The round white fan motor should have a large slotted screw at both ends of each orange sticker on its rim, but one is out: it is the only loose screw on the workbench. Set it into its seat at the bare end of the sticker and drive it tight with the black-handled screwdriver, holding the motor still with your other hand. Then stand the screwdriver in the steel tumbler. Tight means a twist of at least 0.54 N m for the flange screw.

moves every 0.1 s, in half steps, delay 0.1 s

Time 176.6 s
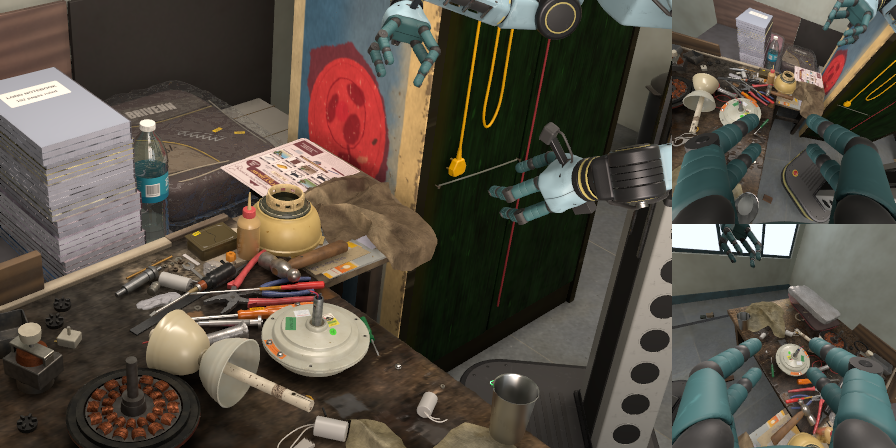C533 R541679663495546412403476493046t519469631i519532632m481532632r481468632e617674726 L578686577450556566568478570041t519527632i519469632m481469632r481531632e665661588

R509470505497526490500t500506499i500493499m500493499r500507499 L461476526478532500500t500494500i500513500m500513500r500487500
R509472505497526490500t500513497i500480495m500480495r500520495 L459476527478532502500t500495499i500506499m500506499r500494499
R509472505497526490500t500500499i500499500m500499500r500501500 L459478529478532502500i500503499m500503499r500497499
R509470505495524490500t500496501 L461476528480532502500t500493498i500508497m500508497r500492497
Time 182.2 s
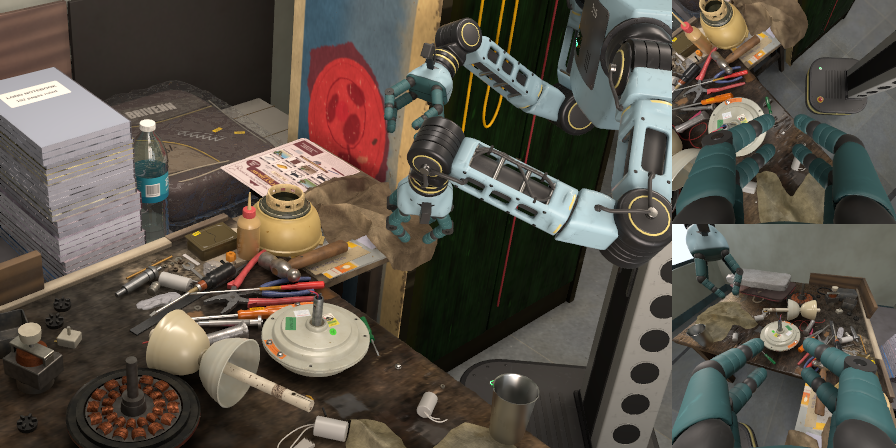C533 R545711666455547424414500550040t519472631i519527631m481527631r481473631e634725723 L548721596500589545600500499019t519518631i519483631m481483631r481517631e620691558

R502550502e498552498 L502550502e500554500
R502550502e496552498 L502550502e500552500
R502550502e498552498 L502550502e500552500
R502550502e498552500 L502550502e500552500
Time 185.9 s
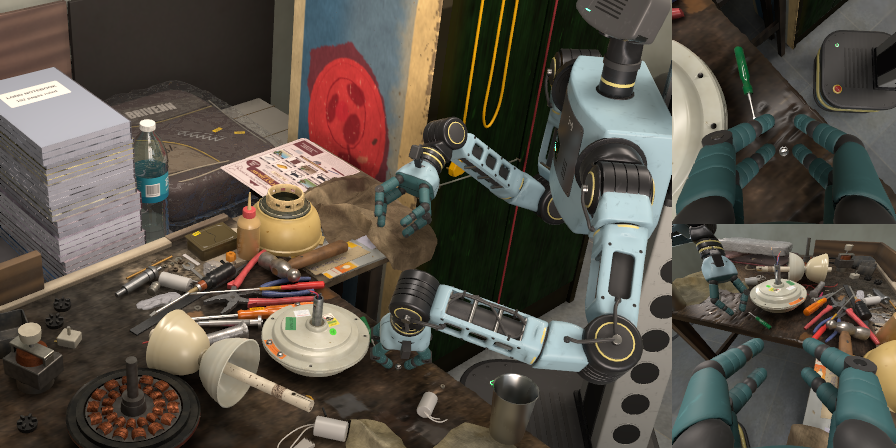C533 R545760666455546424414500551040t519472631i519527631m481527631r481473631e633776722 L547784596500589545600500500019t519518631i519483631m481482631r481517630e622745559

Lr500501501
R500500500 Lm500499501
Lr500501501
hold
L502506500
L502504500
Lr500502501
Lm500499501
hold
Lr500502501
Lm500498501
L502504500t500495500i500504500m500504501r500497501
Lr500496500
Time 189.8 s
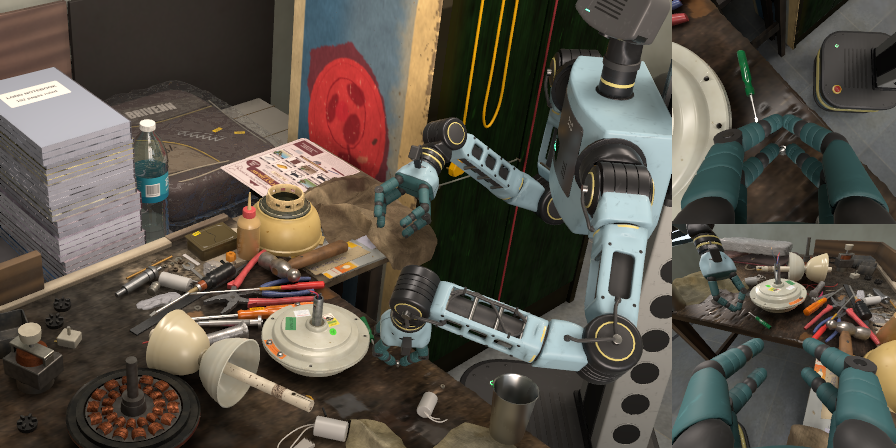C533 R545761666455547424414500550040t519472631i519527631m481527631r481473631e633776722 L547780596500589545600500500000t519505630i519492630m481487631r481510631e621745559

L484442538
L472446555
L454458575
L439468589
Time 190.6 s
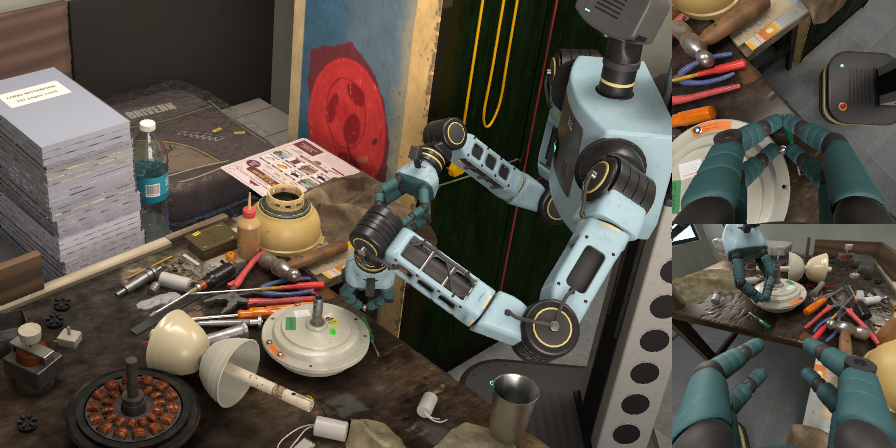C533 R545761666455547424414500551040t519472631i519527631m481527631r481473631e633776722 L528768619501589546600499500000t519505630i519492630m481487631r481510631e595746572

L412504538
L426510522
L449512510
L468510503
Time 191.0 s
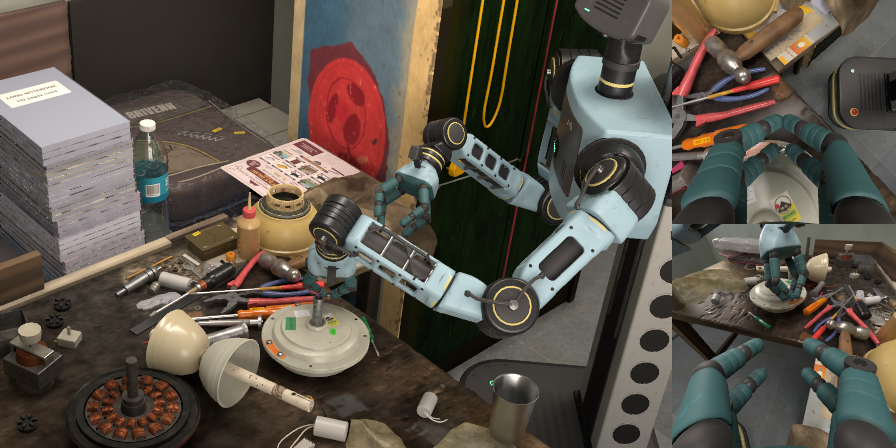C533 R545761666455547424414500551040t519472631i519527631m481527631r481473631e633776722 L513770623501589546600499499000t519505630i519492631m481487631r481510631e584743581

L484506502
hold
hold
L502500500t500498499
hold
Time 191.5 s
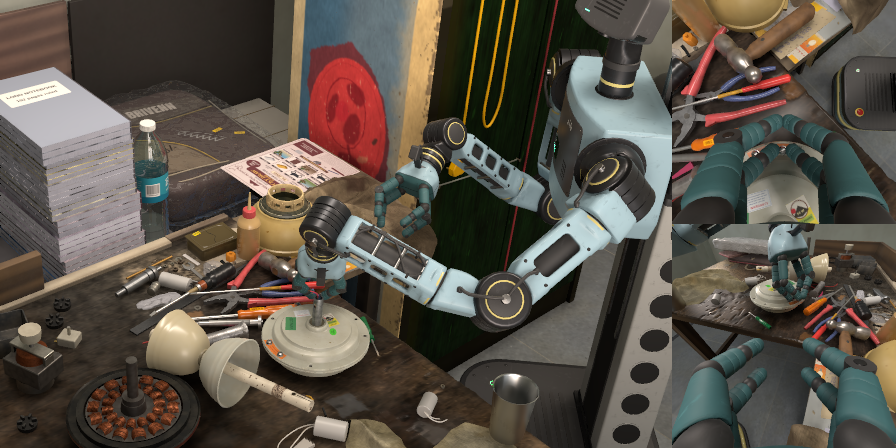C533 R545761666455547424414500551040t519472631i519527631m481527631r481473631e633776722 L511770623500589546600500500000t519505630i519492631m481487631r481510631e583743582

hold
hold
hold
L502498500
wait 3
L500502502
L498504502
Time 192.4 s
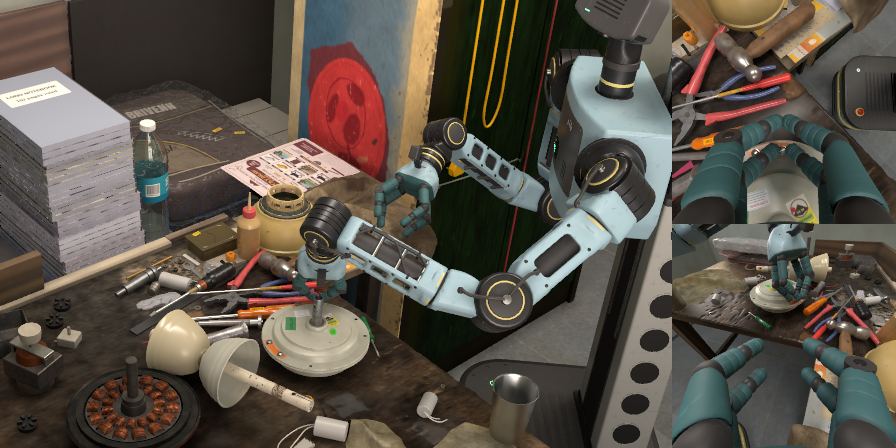C533 R545761666455547424414500550040t519472631i519527631m481527631r481473631e633776722 L511771623500589546600500500000t519505630i519492631m481487631r481510631e583743582

L498506502
L500508502
L502508502
L502506502
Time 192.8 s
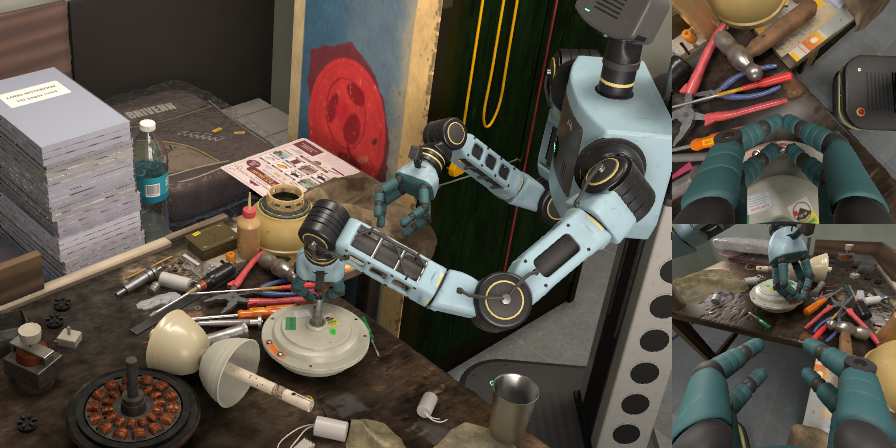C533 R545761666455547424414500550040t519472631i519527631m481527631r481473631e633776722 L511772623500589546600500500000t519505630i519492631m481487631r481510631e583743582

L502504502
L502504502
hold
hold
hold
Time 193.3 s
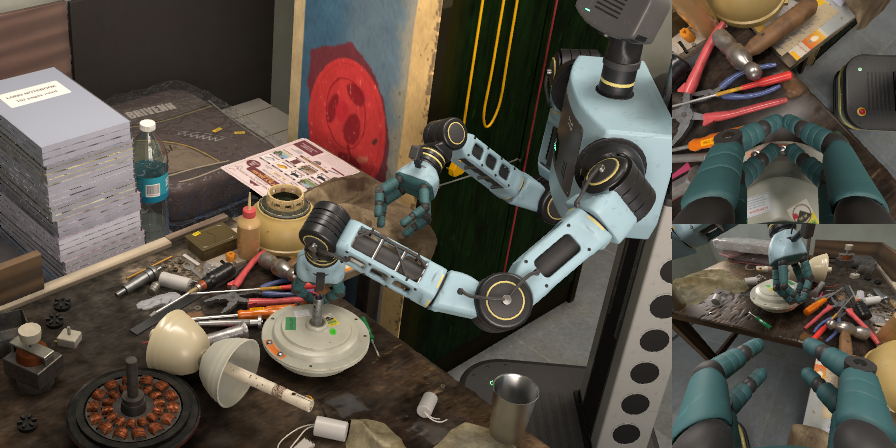C533 R545761666455546424414500550040t519472631i519527631m481527631r481473631e633776722 L511773623500589546600500500000t519505630i519492631m481487631r481509631e583743582

L502500502
L502498502
L504496502
hold
L506498501
hold
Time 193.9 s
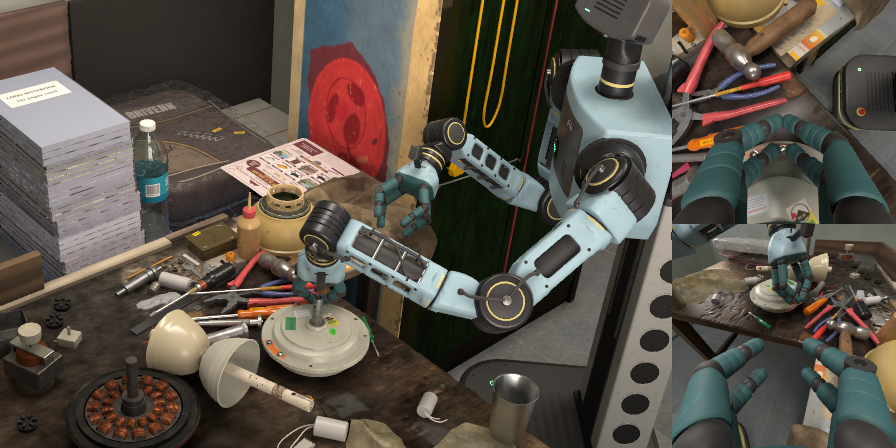C533 R545761666455547424414500550040t519472631i519527631m481527631r481473631e633776722 L511772623500589546600500500000t519505630i519492631m481488631r481510631e583743582

L504500502
L504502502
hold
L504504502
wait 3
L502500500
L502496500
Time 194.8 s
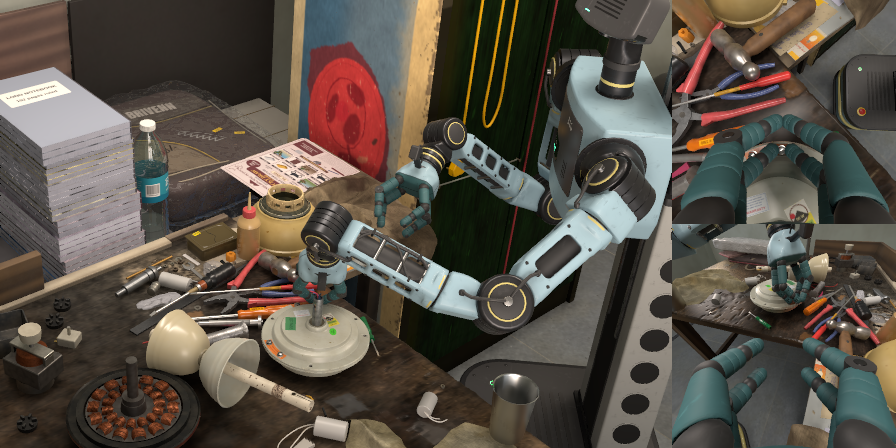C533 R545761666455546424414500550040t519472631i519527631m481527631r481473631e633776722 L512773623499589546600501500000t519505630i519492631m481487631r481509631e584744582

L502492502
L502486502
L502482502
L502482502
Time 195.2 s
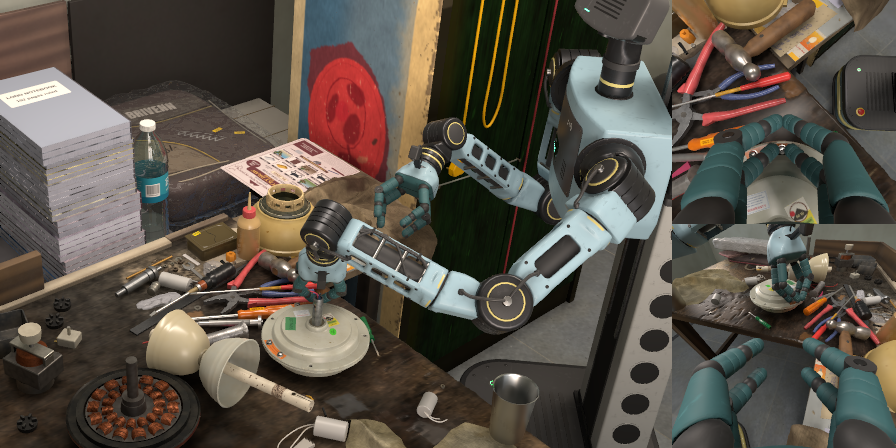C533 R545761666455547424414500550040t519472631i519527631m481527631r481473631e633776722 L512771623500589546600500500000t519505630i519492631m481489631r481506630e583743582

L502488502
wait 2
L502498500
hold
L502496502t500499499m500502499r500499499
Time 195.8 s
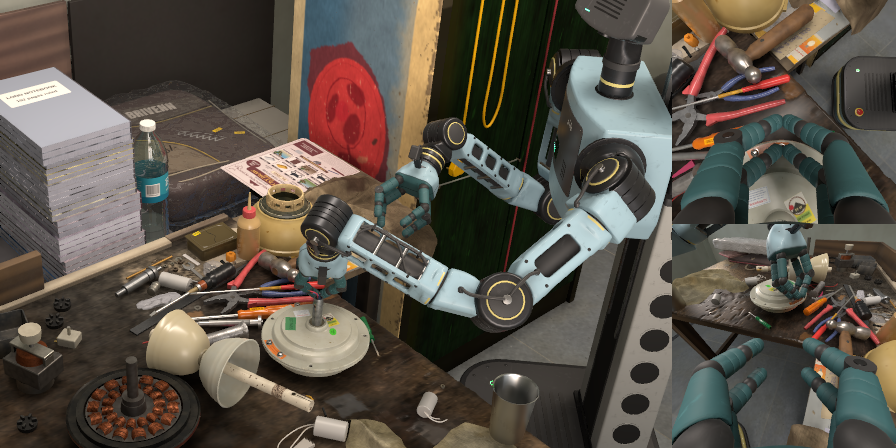C533 R545761666455547424414500550040t519472631i519527631m481527631r481473631e633776722 L512770623500589546600500500000t519505630i519492631m481491630r481505630e583743582

L500490502500496500500t500504500i500498499m500498500r500504500
L498478504500490500500t500514501i500488500m500490501r500513501
L491464507500480500500t500520501i500482501m500484501r500518502
L483454512500468500500r500516501
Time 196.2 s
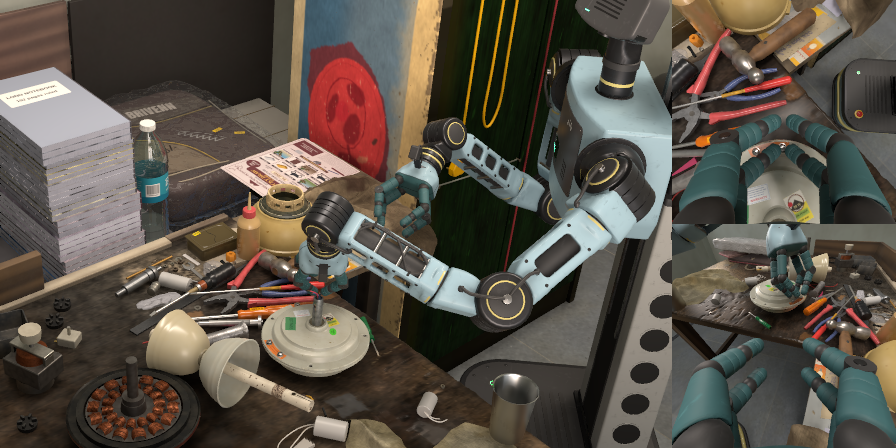C533 R545761666455547424414500550040t519472631i519527631m481527631r481473631e633776722 L511767623498589546600500505017t519517631i519483631m481484631r481515631e583742581

L468452522502456502500
L453456529504446504500
L439464535506440503500m500498500
L432468538506434503500
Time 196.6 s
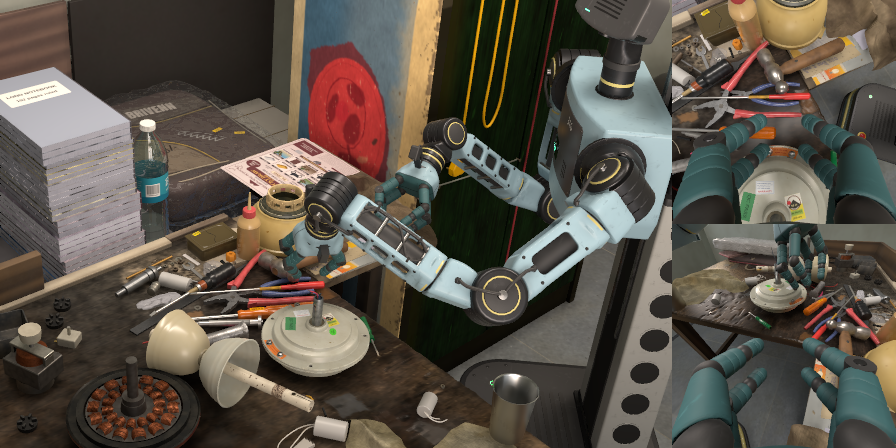C533 R545761666455547424414500551040t519472631i519527631m481527631r481473631e633776722 L503759627483588545594500535035t519526631i519474631m481476631r481525631e580741584

L428472542507432505500t500499500i500501500
L428474542507430505500
L432478540507430507500
L437480535509430509500
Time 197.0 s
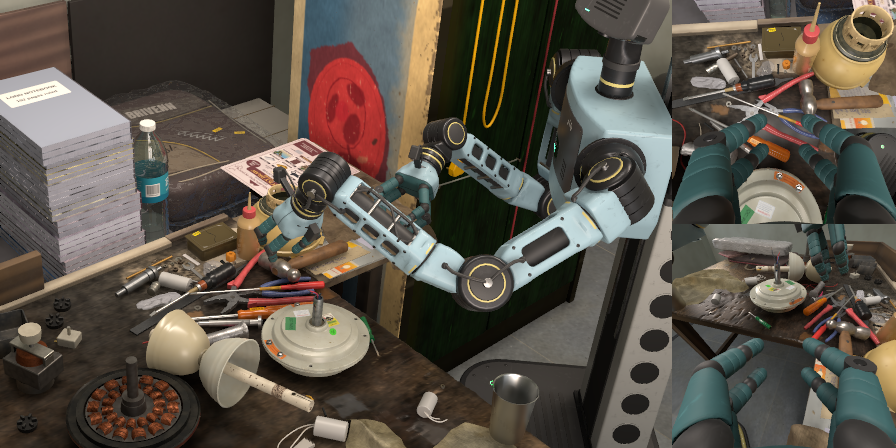C533 R545761666455547424414500551040t519472631i519527631m481527631r481473631e633776722 L489755634465586537572499570034t519525631i519475631m481475631r481525631e575739592

L449488530509432511500
L456494525509432513500
L464500522509432513500
L468504520512432515500
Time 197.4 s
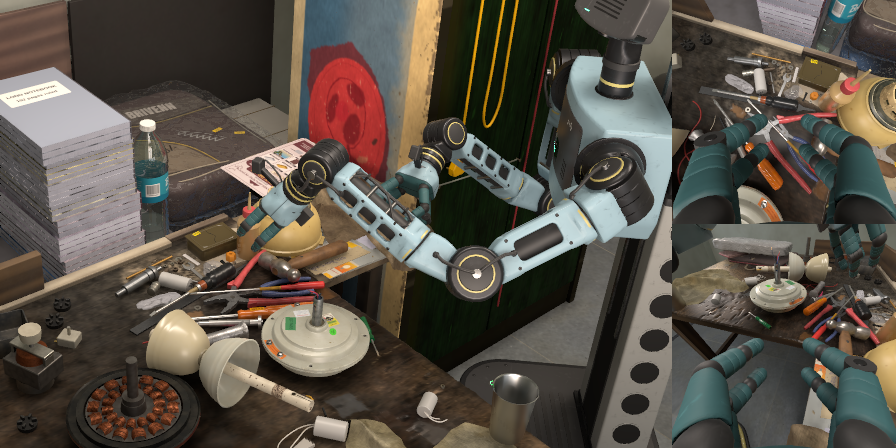C533 R545761666455547424414500551040t519472631i519527631m481527631r481473631e633776722 L480753638447581523537498593034t519525631i519475631m481475631r481525631e573740598

L468506520512432515500
L468506520512432515500
L468504520512432515500
L468504520510432515500
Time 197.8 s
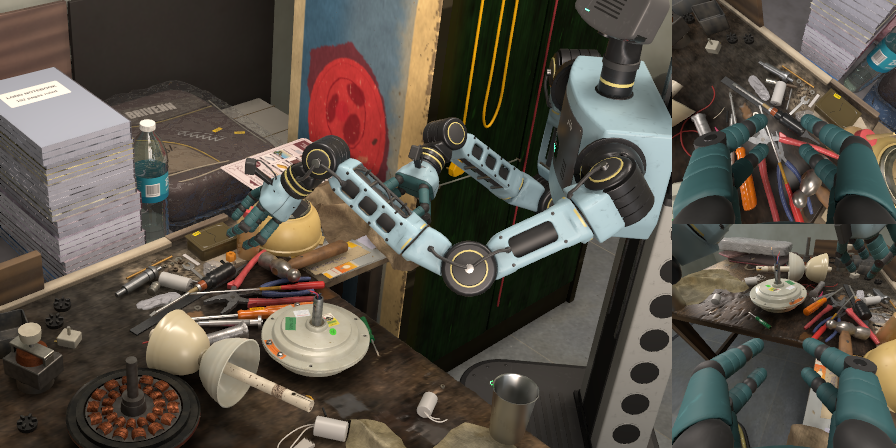C533 R545761666455547424414500551040t519472631i519527631m481527631r481473631e633776722 L474754640435576504497492600034t519525631i519475631m481475631r481525631e572742606

L470506519509432513500
L470508519509436513500e483472566
L472520519507446511500
L474530517505458510500
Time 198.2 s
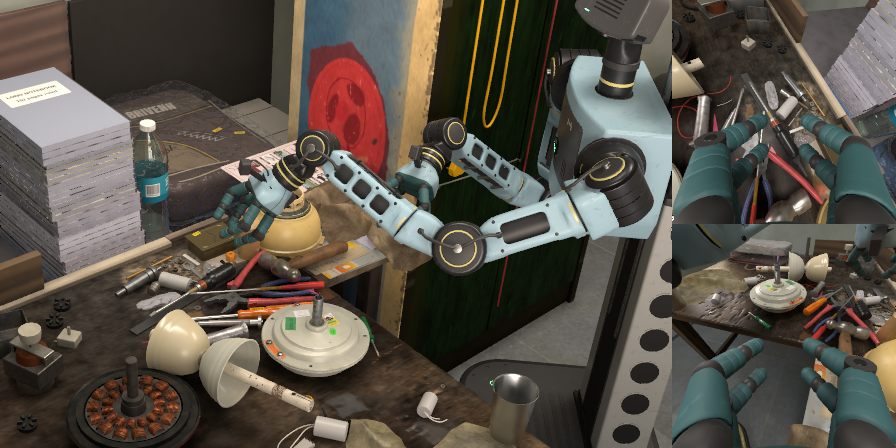C533 R545761666455546424414500551040t519472631i519527631m481527631r481473631e633776722 L468756643432571483461485591034t519525631i519475631m481475631r481525631e570738617

L480546516503474506500
L484552516
L489548513
L495536509
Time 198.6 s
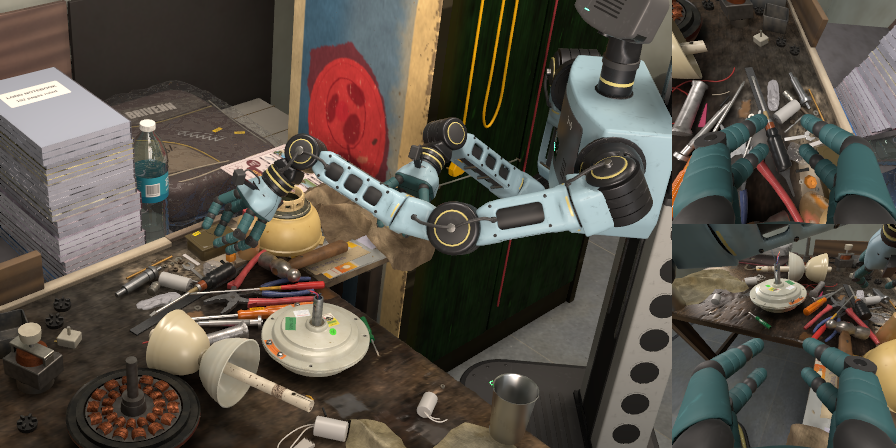C533 R545761666455546424414500551040t519472631i519527631m481527631r481473631e633776722 L464764646433570476451482585034t519525631i519475631m481475631r481525631e569735625

L498522504
hold
hold
hold
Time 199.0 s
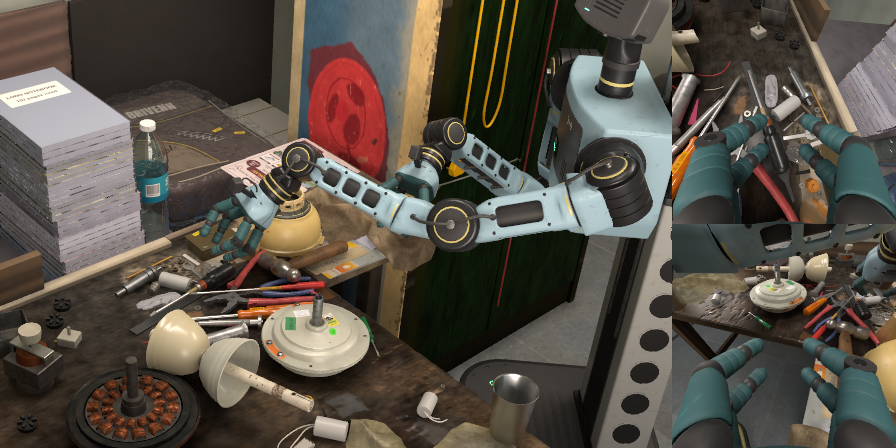C533 R545761666455546424414500551040t519472631i519527631m481527631r481473631e633776722 L463767646433570476451483586034t519525631i519475631m481475631r481525631e569735626

L502506500498502500500
L502516500496504498500
L500530502494506497500
L500542504491508495500
L500548504489508495500
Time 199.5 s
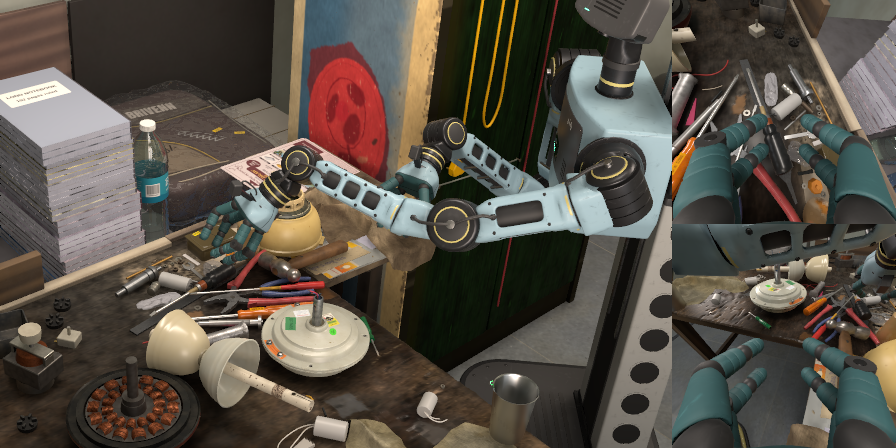C533 R545761666455546424414500551040t519472631i519527631m481527631r481473631e633776722 L463771646433570476453485587034t519525631i519475631m481475631r481525631e569735627

L500548504492508497500
L502540502
L502530500498504498500
L502522500
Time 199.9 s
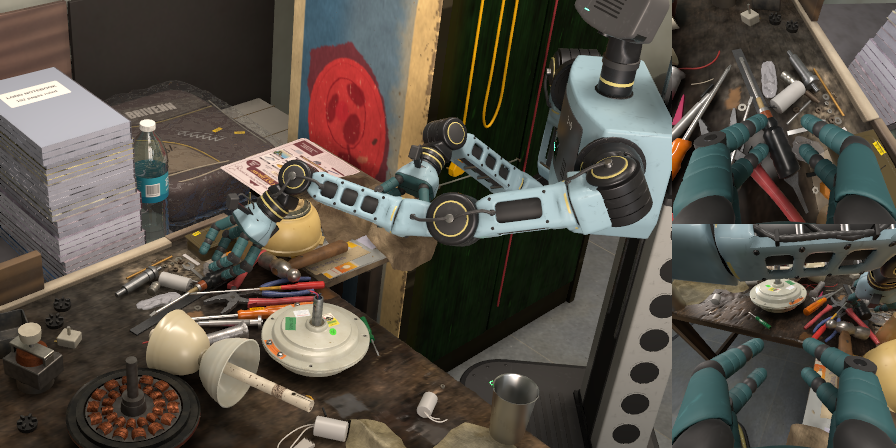C533 R545761666455546424414500551040t519472631i519527631m481527631r481473631e633776722 L463779647433570475457490590034t519525631i519475631m481475631r481525631e569735629

L502514502
hold
L504506498
Lm500497501
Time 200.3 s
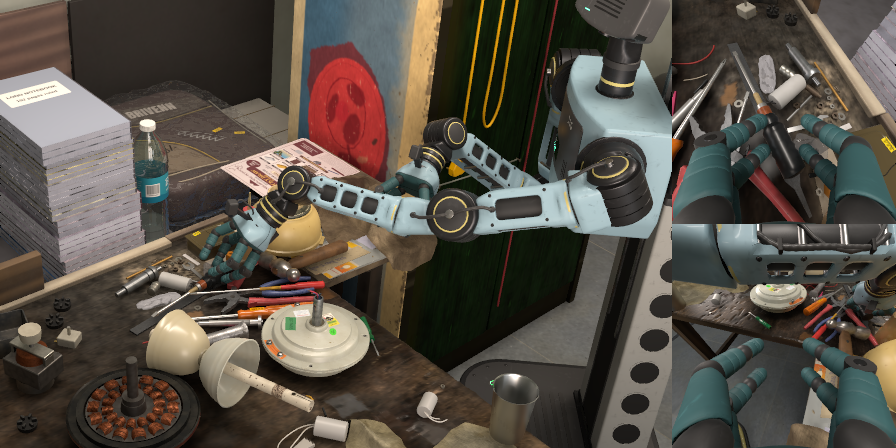C533 R545761666455546424414500551040t519472631i519527631m481527631r481473631e633776722 L463781647434571475457491590034t519525631i519475631m481477631r481525631e569734631

Lm500496501
hold
Lt500505500i500495500m500490501r500505500
Lm500489501
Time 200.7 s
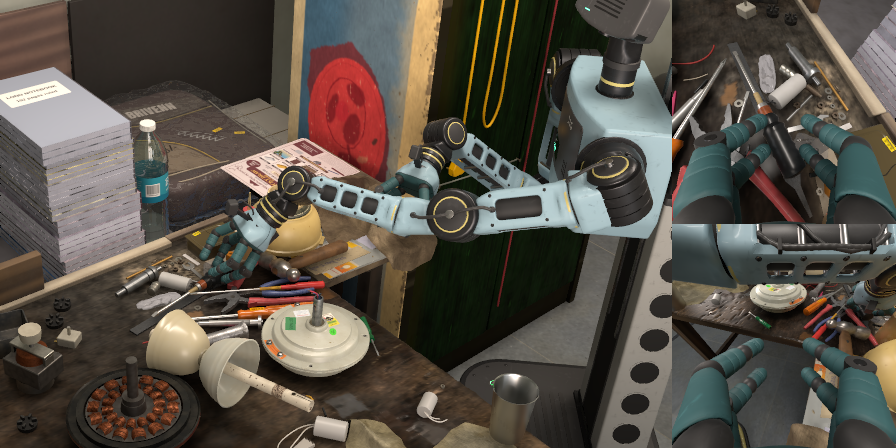C533 R545761666455546424414500550040t519472631i519527631m481527631r481473631e633776722 L463781647434571475457492590035t519526631i519475631m481477630r481526631e569734631

L504506496m500487501
Lm500487501r500502500
Lm500487501
Lm500487501
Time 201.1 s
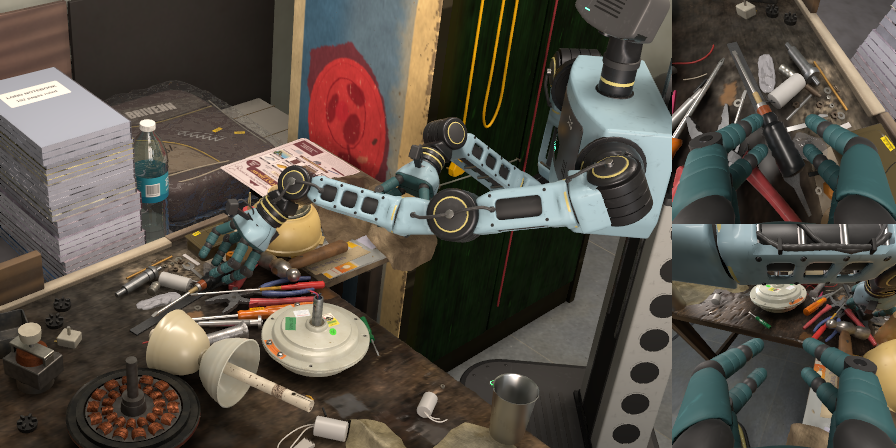C533 R545761666455546423414500551040t519472631i519527631m481527631r481473631e633776722 L463781648434571475457491590043t519530631i519471631m481474630r481530631e569734631

Lm500487501
hold
Lm500488501
hold
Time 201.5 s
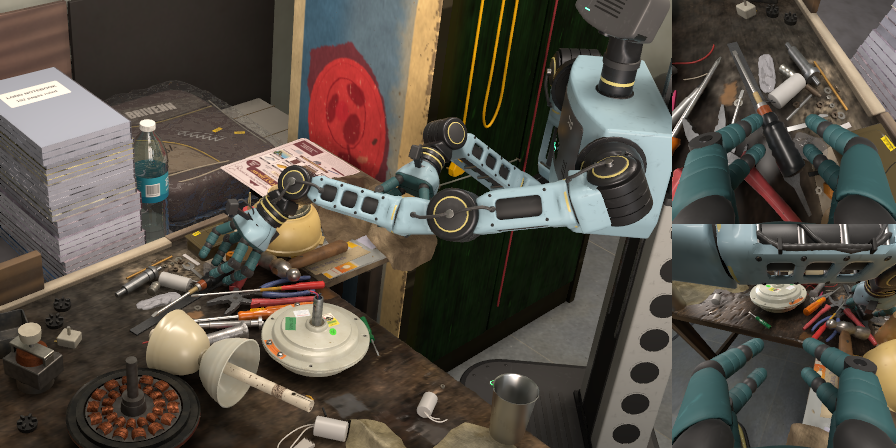C533 R545761666455546423414500550040t519472631i519527631m481527631r481473631e633776722 L463781648434571475457492590043t519530631i519470631m481471630r481530631e569734631

hold
Lt500495500i500505500m500500501r500495500
Lm500503501
Lt500495500i500505500m500504501
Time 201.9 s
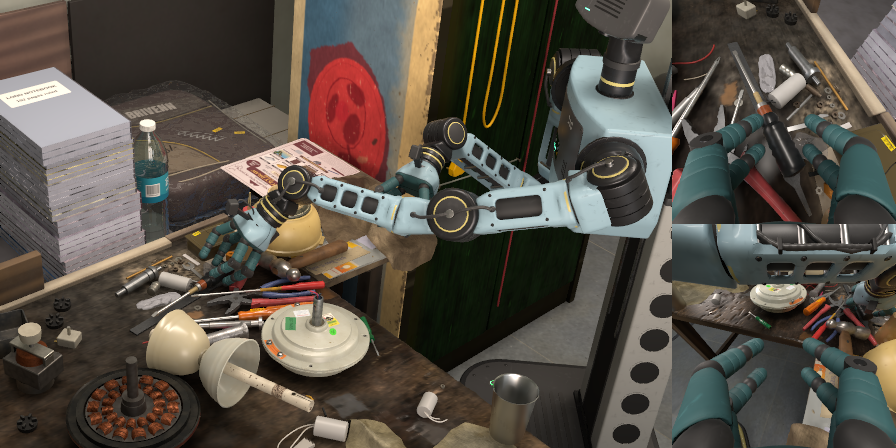C533 R545761666455546423414500550040t519472631i519527631m481527631r481473631e633776722 L463781647434571475457492590037t519526631i519473631m481474630r481527631e569734631

Lt500495500i500506500m500504501r500495500
Lt500495500i500506500m500504501r500495500
Lt500495500i500506500m500504500r500495500
L502500498t500495500i500506500m500500501r500501500
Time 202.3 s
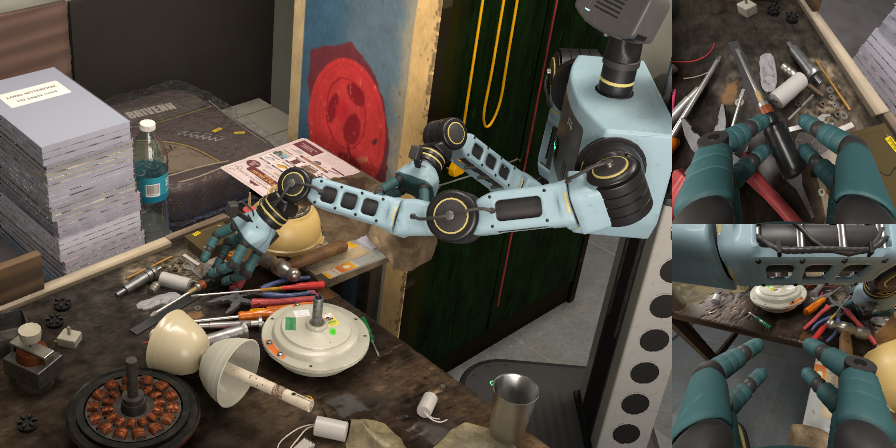C533 R545761666455546423414500550040t519472631i519527631m481527631r481473631e633776722 L463782647434571475457491590025t519521631i519480631m481478631r481524631e569734630

L502500498t500495500i500506500m500499500r500501500
Lt500495500i500506500
Lt500495500i500506500
Lt500495500i500506500
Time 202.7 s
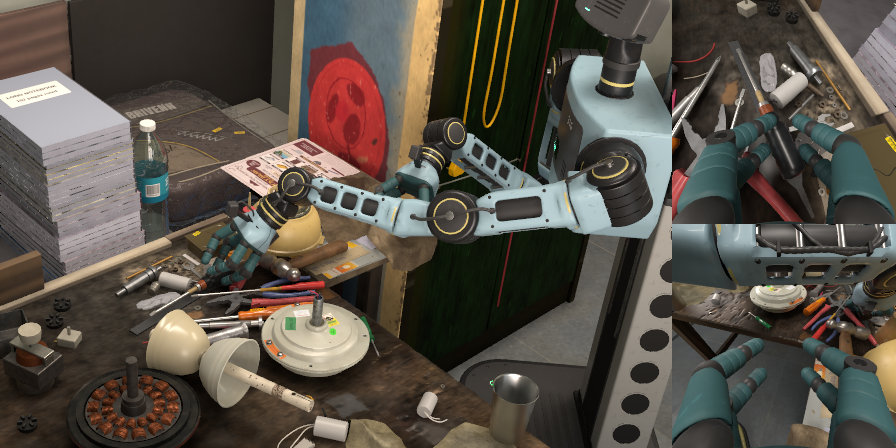C533 R545761666455546424414500551040t519472631i519527631m481527631r481473631e633776722 L463782647434571475457491590012t519515631i519486631m481478631r481525631e569734630

Lt500495500i500506500
Lt500495500i500506500
Lt500495500i500506500
Lt500494500
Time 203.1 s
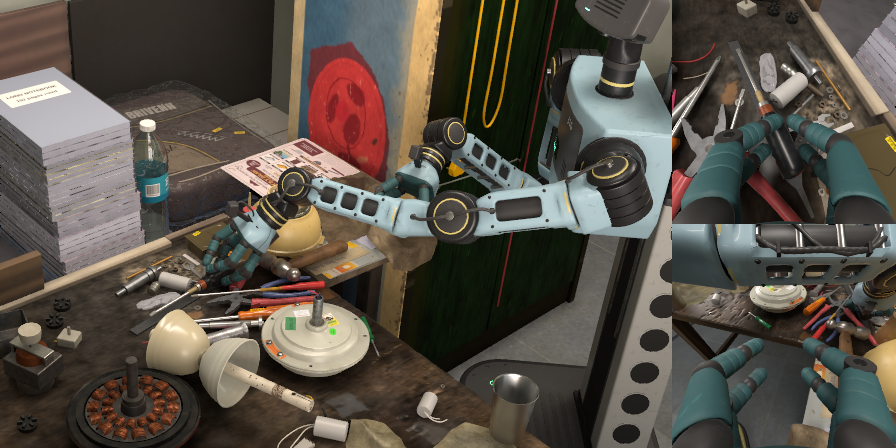C533 R545761666455546424414500551040t519472631i519527631m481527631r481473631e633776722 L463782647434571475457491590000t519509631i519493631m481478631r481525631e569734630

Lt500498499i500503498m500503499r500496499
Lt500498498i500504497m500506498r500494498
Lt500497498i500507497m500507499r500492499
Li500506498m500507499r500493499
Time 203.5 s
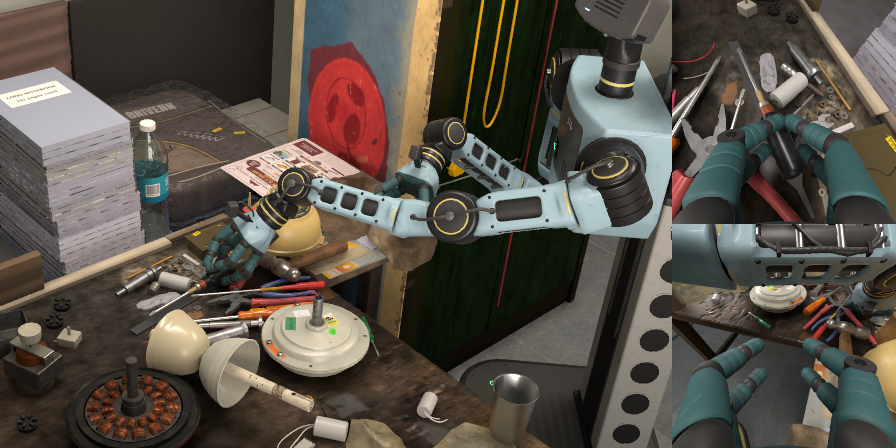C533 R545761666455546424414500551040t519472631i519527631m481527631r481473631e633776722 L463782647434571475457491590000t519507631i519494631m481479631r481523631e569734630

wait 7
Li500505498
Lt500497499
hold
Li500504498
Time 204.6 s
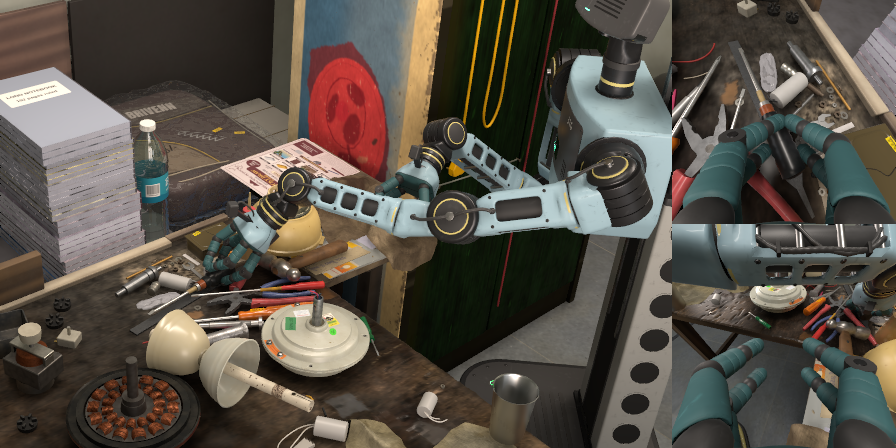C533 R545761666455546424414500551040t519472631i519527631m481527631r481473631e633776722 L463782647434571475457491590000t519507631i519495631m481479631r481523631e569734630

hold
hold
Lt500498499
hold
hold
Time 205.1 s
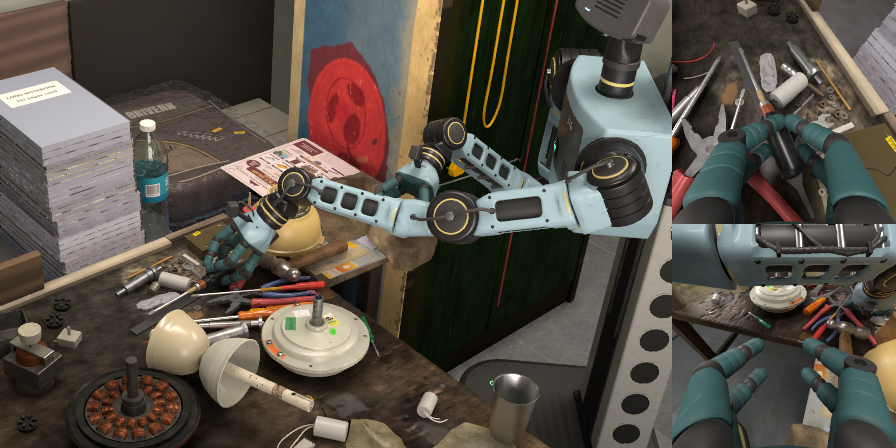C533 R545761666455546424414500551040t519472631i519527631m481527631r481473631e633776722 L463782647434571475457491590000t519507631i519494631m481479631r481523631e569734630

hold
hold
hold
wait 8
Li500503498
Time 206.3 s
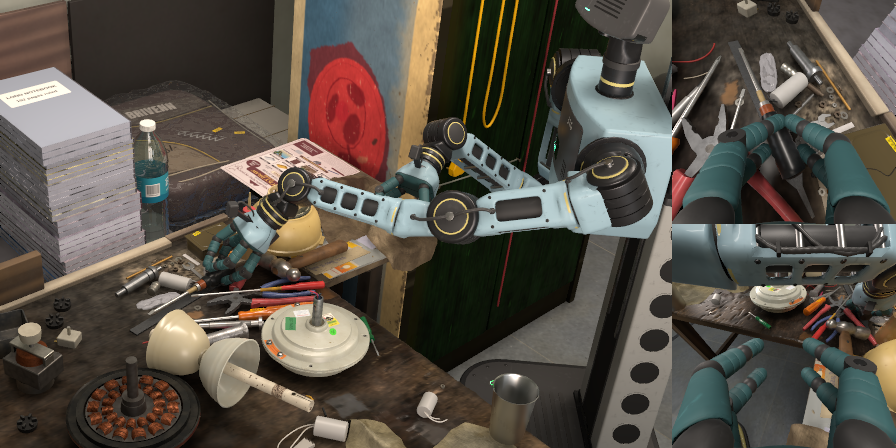C533 R545761666455546424414500551040t519472631i519527631m481527631r481473631e633776722 L463782647434571475457491590000t519507631i519494631m481479631r481523631e569734630

Lt500498499
hold
hold
hold
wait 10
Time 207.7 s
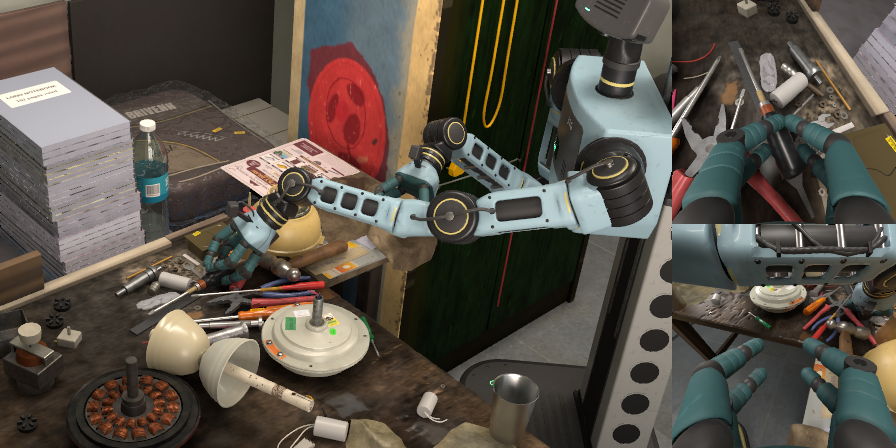C533 R545761666455546424414500551040t519472631i519527631m481527631r481473631e633776722 L463782647434571475457491590000t519507631i519494630m481479631r481523631e569734630

hold
hold
hold
hold
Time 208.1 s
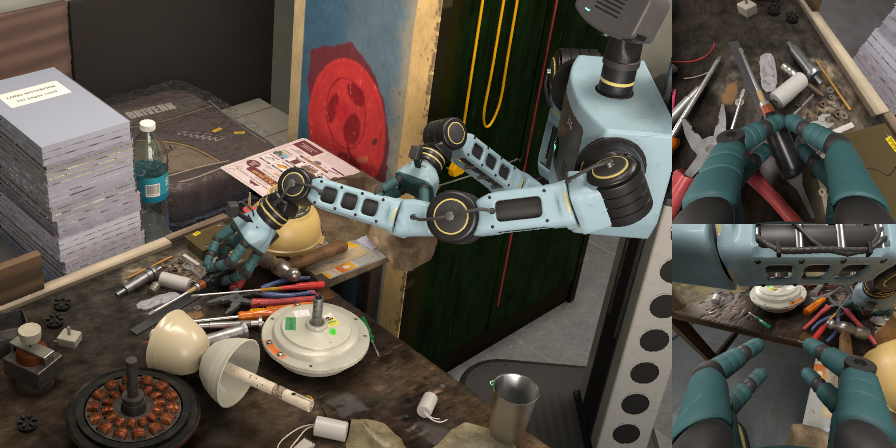C533 R545761666455546424414500551040t519472631i519527631m481527631r481473631e633776722 L463782647434571475457491590000t519507631i519494630m481479631r481523631e569734630

hold
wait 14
L502496498
L502490498
L506478495500498500500
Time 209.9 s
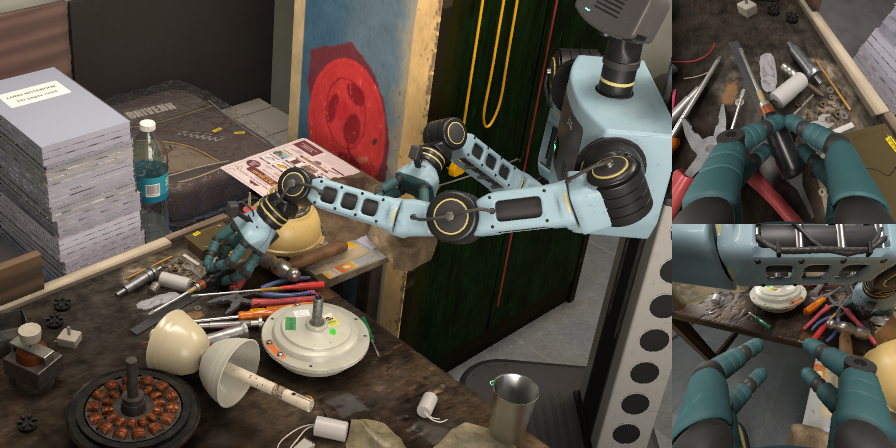C533 R545761666455546424414500551040t519472631i519527631m481527631r481473631e633776722 L463782647434571475457491590000t519507631i519494630m481479631r481523631e569735630

L509466493498496498500
L517454488495492494500
L522448483495490492500
L526444479495488489500
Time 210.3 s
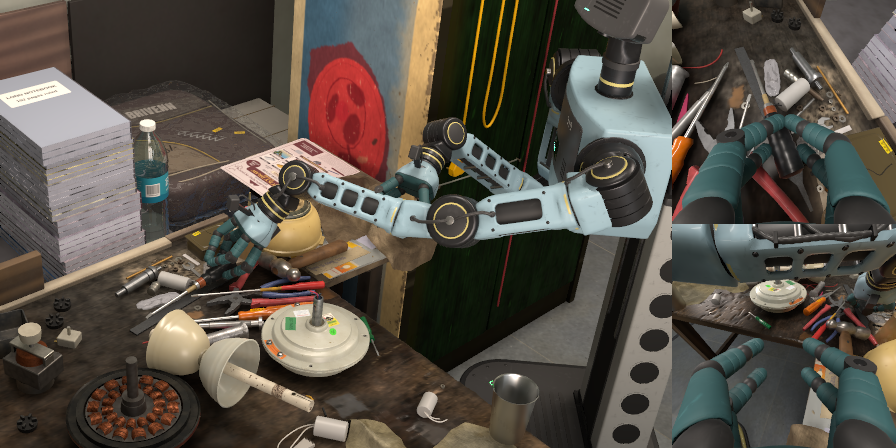C533 R545761666455546424414500550040t519472631i519527631m481527631r481473631e633776722 L464776645436572472454494589000t519507631i519494630m481480631r481522631e569735628

L526442477495488489500
L522438479497490488500
L518434482501490488500
L514430484503492488500e483460496
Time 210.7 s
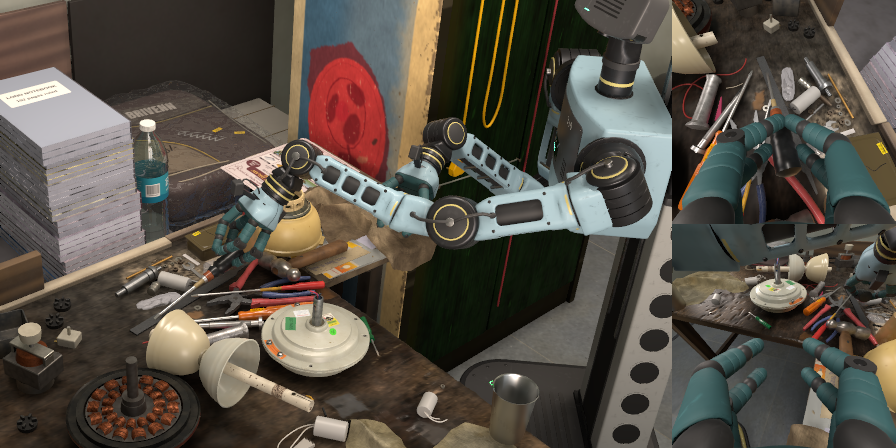C533 R545761666455546423414500550040t519472631i519527631m481527631r481473631e633776722 L469766642443575467449499586000t519507631i519494630m481480631r481521631e568733626

L515430486505492487500
L513432489505492489500
L511438491505492491500
L509450493505494493500
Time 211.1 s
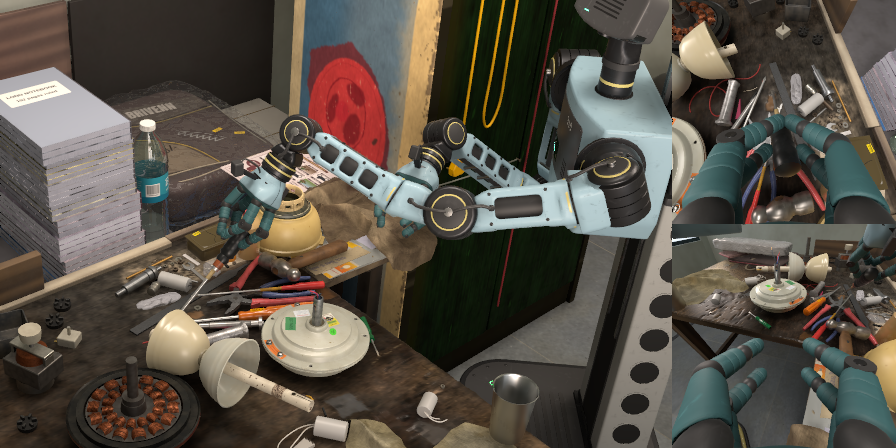C533 R545761666455546424414500550040t519472631i519527631m481527631r481473631e633776722 L471755639450580467445500583000t519507631i519494630m481480631r481521631e566726625

L508464495504496496500
L506480495
L504490498500500498500
hold
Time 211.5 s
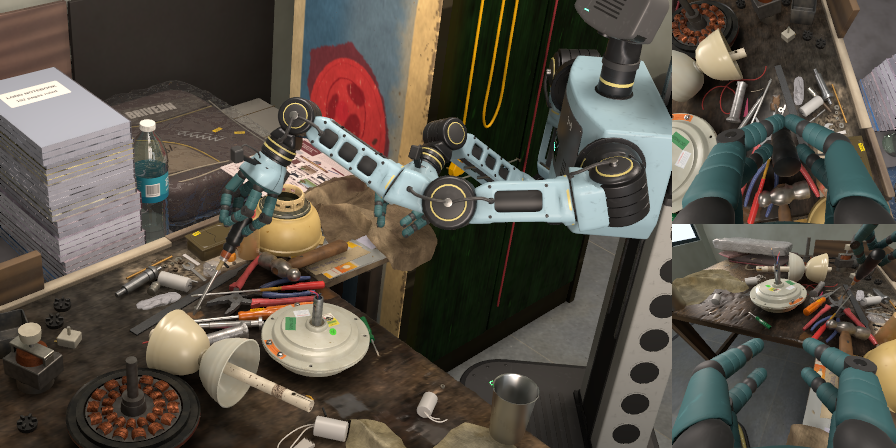C533 R545761666455546424414500550040t519472631i519527631m481527631r481473631e633776722 L472749639453582468443499582000t519507631i519494630m481481631r481521631e565724626

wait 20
Lt500499499
hold
hold
hold
hold
hold
hold
L504496500
L506488499
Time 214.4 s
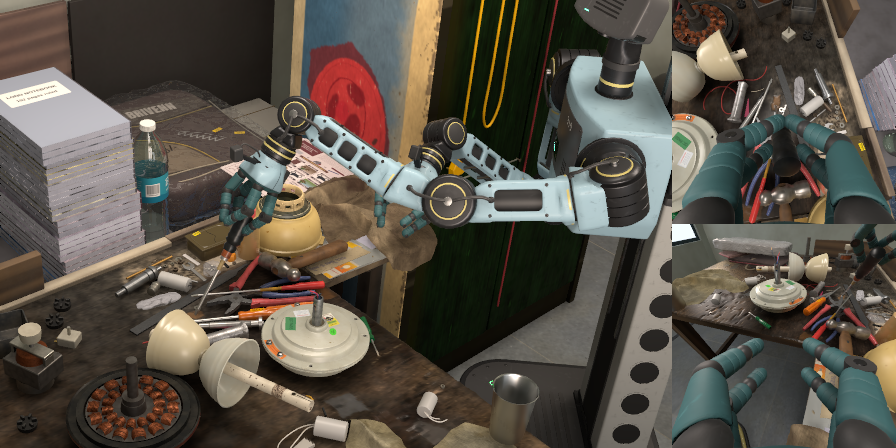C533 R545761666455546424414500551040t519472631i519527631m481527631r481473631e633776722 L472749638453582468443500582000t519508630i519494630m481481631r481521631e565723626

L508476499
L512458499500502500500
L518444496500506498500t500498500
L527440489501518492500i500504499
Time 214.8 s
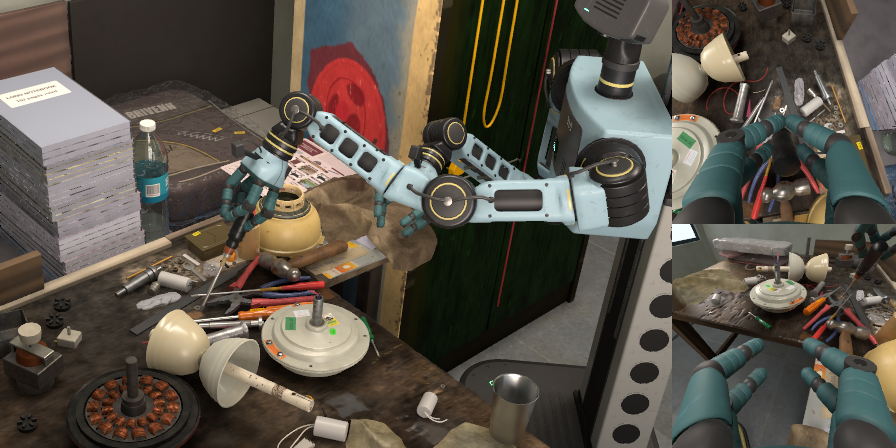C533 R545761666455546424414500550040t519472631i519527631m481527631r481473631e633776722 L473744638453582468444500583000t519508630i519494630m481481631r481521631e565723625

L536442484503532488500
L544450475502546482500t500498499
L547458473504552479500
Re481504546 L536472480502540484500
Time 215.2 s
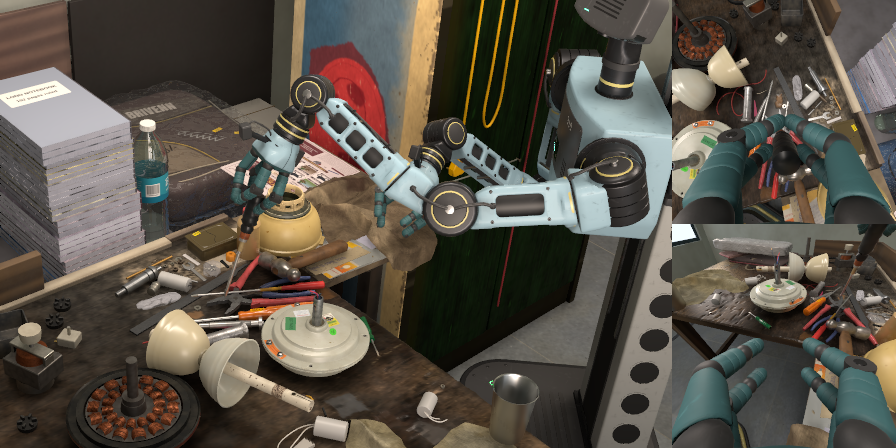C533 R545761666455546423414500550040t519472631i519527631m481527631r481473631e633776722 L479735636454586479462502592000t519508631i519494631m481481631r481521631e565725617

Re464504592
Re449498626
Re442486631 L502498502
Re440474629
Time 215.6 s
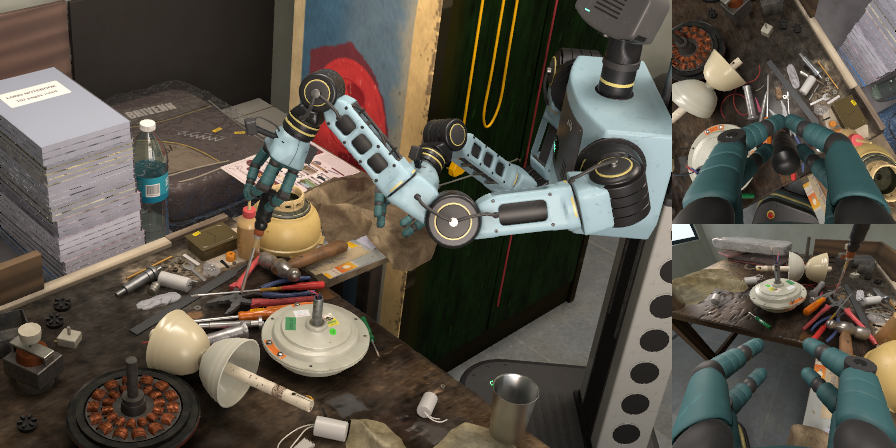C533 R545761666455547424414500551040t519472631i519527631m481527631r481473631e625776740 L482733634456589486474503597000t519508631i519495631m481481631r481521631e565725615

Re437460622
Re436448614
Re435438604
Re436430594
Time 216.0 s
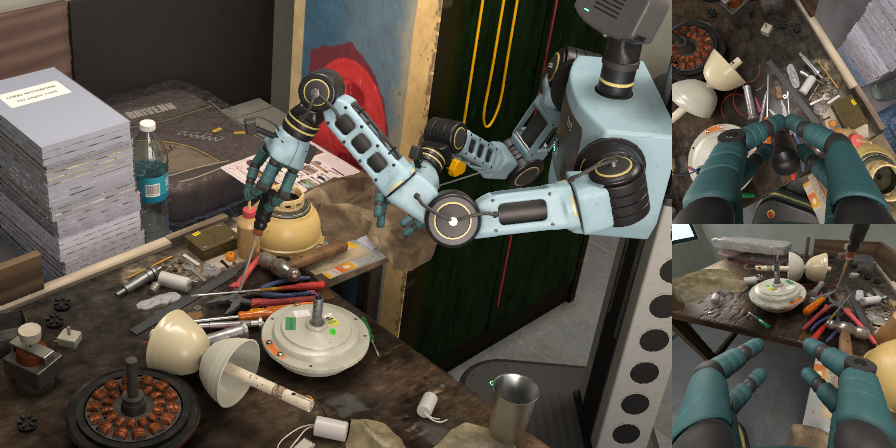C533 R545761666455547424414500551040t519472631i519527631m481528631r481473631e614768760 L482733634456589486474503597000t519508631i519495631m481481631r481521631e565725615

R502500500e438428579 L504496500500502498500
R499498492500500500500e453448545 L519486490501518492500e498494480
R500500500500500500500 L500500500500500500500e500498500
L494506505
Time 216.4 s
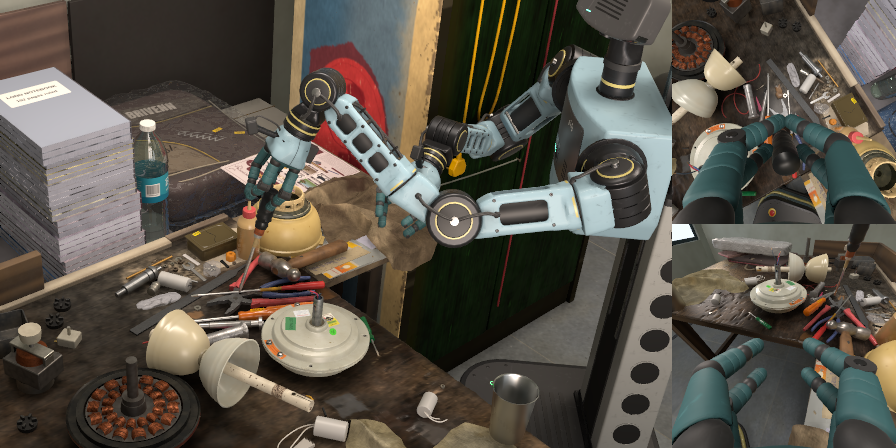C533 R545761665455547424414500551040t519472631i519528631m481528631r481472631e610763766 L484731633457590488479503598000t519508631i519495631m481481631r481521631e565725613

hold
hold
L502498502
hold
